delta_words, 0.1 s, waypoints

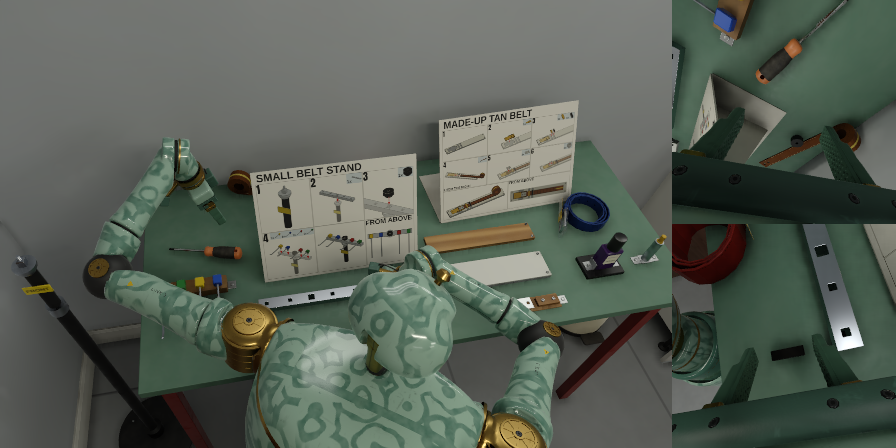R 107 1144 631, -56 82 -10, -17 0 98, 62. L -282 1011 844, 23 97 12, -50 1 87, 86. Base. Camera 1188, 2 79 62, 100 -3 0

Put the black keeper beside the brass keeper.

R right 1 tipaway 0 L left 5 down 13 away 49 tipaway 1 ccw 18 B500500500
